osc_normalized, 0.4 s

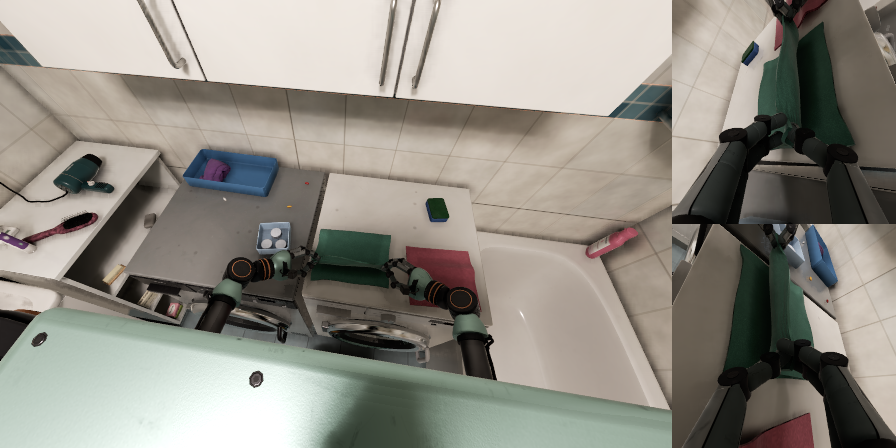R 434 -104 921, 51 71 -50, 70 0 72, 0, tips 0 -1 144, 12 0 144, -12 10 148. L 433 130 921, 52 -70 -49, -70 -1 -72, 0, tips 0 9 145, 12 -5 148, -12 -6 147. Base. Head 9 57. Camera 118 10 1641, 53 8 -84, 15 -99 0

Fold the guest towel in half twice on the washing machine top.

[0.007, -0.002, -0.004, -0.001, -0.006, -0.001, 0.99, 0.000, 0.000, 0.000, 0.000, 0.000, 0.000, 0.000, 0.000, 0.000, 0.003, 0.000, -0.001, 0.000, 0.000, 0.000, 1.00, 0.000, 0.000, 0.000, 0.000, 0.000, 0.000, 0.000, 0.000, 0.000, 0.000, 0.000, 0.000, 0.000, 0.000]
